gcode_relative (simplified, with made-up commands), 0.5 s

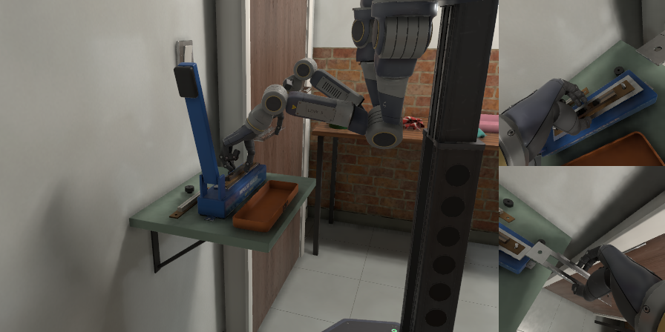R 394 -234 137, 0 0 -100, 97 -25 0, 33, tips 15 22 124, 24 70 125, 6 70 125, -11 42 56, -22 42 51. L 463 6 83, 0 0 -100, -97 25 0, 30, tips 15 -24 124, 24 -69 125, 6 -69 125, -10 -40 66, -22 -39 60. Base. Camera 275 1174 477, 13 -94 -31, -99 -13 -1

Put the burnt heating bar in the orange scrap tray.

T1 G91 G1 X0.1 Y-0.1 Z-0.1 A0.0 B0.0 C0.0 S18.1
T2 G91 G1 X0.2 Y-0.2 Z-1.0 A0.0 B0.0 C0.2 S29.2
T2 M100 (thumb) 0.0 -1.6 0.0
T2 M100 (index) 0.0 2.1 0.0
T2 M100 (middle) 0.0 1.6 0.0
